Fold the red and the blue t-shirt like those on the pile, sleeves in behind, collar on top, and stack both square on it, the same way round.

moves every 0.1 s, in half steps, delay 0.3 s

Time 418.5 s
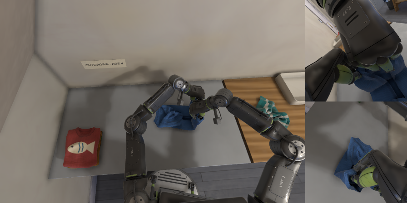C562 R563693329523597495405524520001t513536625i521552626m504552626r487547622l473549609e630645279 L566695353523597499403523508000t515462625i522446627m502448626r487452622l472451609e481674310

hold
hold
hold
hold
R501498498 L502498496
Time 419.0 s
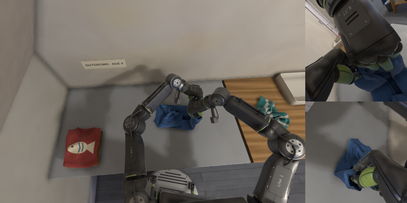C562 R561692330524597495405525520001t513536625i521552626m504552626r487547622l473549609e627643279 L564694353523597498403523509000t515462625i522446627m502448626r487452622l472451609e479674309

R502498496
hold
R501498498
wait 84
R492500499499502497500 L492500499499500497500
R480502500 L480502500500502496500
R469506502499502493500 L469504502499502491500
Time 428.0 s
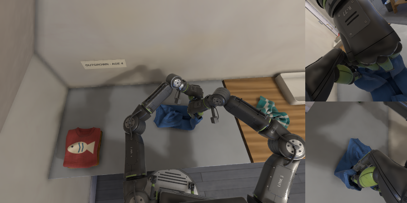C562 R562692329524597495405525520001t513536625i521552626m504552626r487547622l473549609e627643279 L565694353523597498403523509000t515462625i522446627m502448626r487452622l472451609e479674309

R460510503499502491500 L460508503500502489500
R451514503498504488500 L451514503498504488500
R446516504498504488500 L446516504499504487500
R446520504498504488500e432500517 L446520506499504487500
R448524504498504488500e434504513 L448524504499502487500
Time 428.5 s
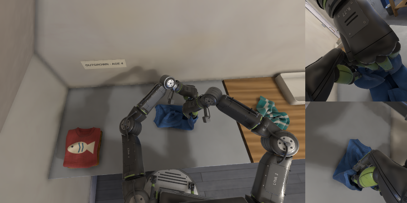C562 R555694330529595493407530522001t513536625i521552626m504552626r487547622l473549609e621643282 L558696354530595497405530510000t515462625i522445627m502448626r487452622l472451609e474678309

R450528505499504491500e436512514 L452528506498502488500
R455534505498504490500e439528516 L453532504498502488500
R455536503498504490500e440542518 L455536505496502488500
R455538503498502490500e441552517 L455540503498502488500
R458538502499502491500e443550513 L460538503498502488500
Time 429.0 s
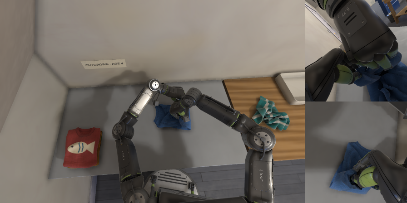C562 R540701332539592489412540524001t513536625i521552626m504552626r487547622l473549609e603644287 L544702355541591495410541512000t515462625i522445627m502448626r487452622l472451609e464687305

R461536501499502491500e440546508 L460538503499500491500
R465532501499502491500e443542502 L464534502499500493500
R470528500499502493500e449538498 L471530501499500493500
R480522500e461526499 L480522500
R487516501501500498500e473518497 L487514499501500498500
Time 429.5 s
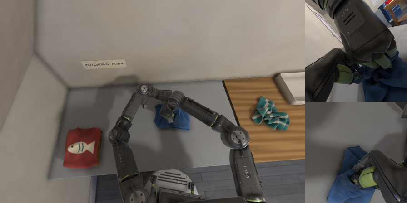C562 R529711333546587485416549525001t513536625i521552626m504552626r487547622l473549609e588656290 L532713357550586493415550512000t515462625i522445627m502448626r487452622l472451609e458695301

R494508500501500498500 L494506500
hold
hold
hold
R503496497
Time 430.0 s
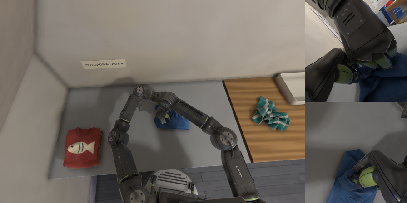C562 R525716334549586484418552526001t513536625i521552626m504552626r487547622l473549609e578662290 L528718357553585492416553512000t515462625i522445627m502448626r487452622l472451609e456698299

hold
L503496497
hold
hold
hold
hold
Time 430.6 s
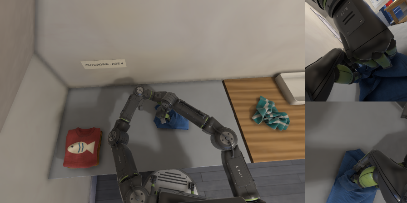C562 R525716334549586484418552526001t513536625i521552626m504552626r487547622l473549609e579662290 L528718357553585492416553512000t515462625i522445627m502448626r487452622l472451609e456698299

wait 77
R501498498
R496500498 L496498498499500497500
R490500498499502497500 L490500498
R483502499 L485500500499500497500
R480502500500500496500 L482500501500500496500
R487500499e470516490 L483500499
R495498496e486518496 L487500499
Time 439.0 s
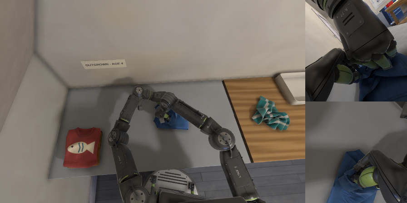C562 R523717334550585483419553526001t513536625i521552626m504552626r487547622l473549609e576662289 L527718357554584492417554512000t515462625i522445627m502448626r487452622l472451609e456698299

Re496516500 L494498498
hold
hold
hold
L501498498
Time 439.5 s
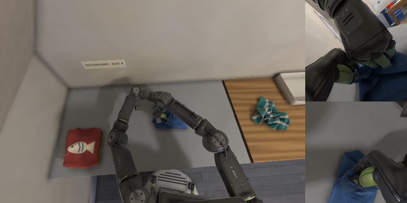C562 R521717335551584483420554526001t513536625i521552626m504552626r487547622l473549609e571666288 L523719358555583492418556512000t515462625i522445627m502448626r487452622l472451609e455699298

hold
hold
R503498497500502500500
L501496498501500498500
hold
L502498496
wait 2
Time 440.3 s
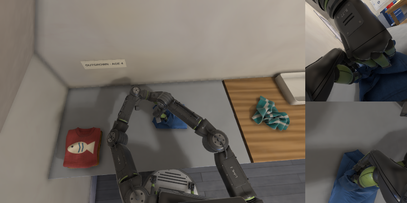C562 R521717335551584483420554526001t513536625i521552626m504552626r487547622l473549609e571666288 L523719358556583492418556512000t515462625i522445627m502448626r487452622l472451609e455699298

hold
R502496496
hold
Rt506531486i499484492m500492495r500503501l499503501 L501496498t504468485i498520492m502507496r500497500l499497501
R500496496t503510496i500501499m500505499r499514502l498510501 L498494499t502490495i499503498m501494499r499489501l498488502
R500494496502500501500t503488500i502517500m500517500r499522502l499523501 L496492498t501514500i501485499m501483500r499480501l499477501
R499494497t503481501i502520500m501522501r500521500l500526500 L496492498t502522500i503481499m501479500r500479500l501476499
R501494498t502478500i502520499m501519499r501512499l501518499 L497492497t501524499i502480498m501483499r501486499
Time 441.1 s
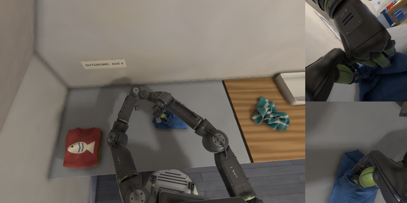C562 R521717335551584483420554526001t512536625i520552626m504552626r487547622l473549609e571666288 L523719358556583492418556512000t514461625i520445627m503447626r487452622l472451609e455699298

Rt501488500i501511499m500510499r501507498l501509498 L496492498t500513499i501489499m501491499r501492499
R502496496t500497499i501504499m500503499r501506499l501503499 Lt500503500i501497500m500498500r500494499l501497500
Rt500501500
Ri500499500m500499500
Lt500499500r500499500
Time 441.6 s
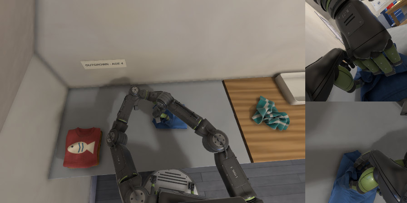C562 R520716334551584483420554527043t515517624i521575625m504576625r487571622l472576610e571666288 L522717358556583492418556512043t515483624i521424625m504425625r487429622l472424609e454698298

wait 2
R502492496 L502492496499500502500
R500484496501502503500 L499482497501500503500
R500472496 L498472499502500505500
R502464496501504503500 L498464499501502507500
R502458494502508505500 L501458498501502509500e500468511
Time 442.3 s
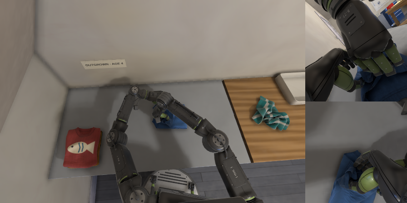C562 R520716334551584483420554527042t515518624i521575625m504575625r488576622l473578609e570665288 L522717358556583492418556512042t515482624i521425626m504425626r487424622l473423609e454698298

R506454492502512510500 L503454499501500513500
R515450489505516513500 L506450500504500517500
R524448484506522516500 L513450501504500521500
R534454480508524516500e588468507 L519458501503500523500
R538462477510526517500e592468502 L523464503503500523500
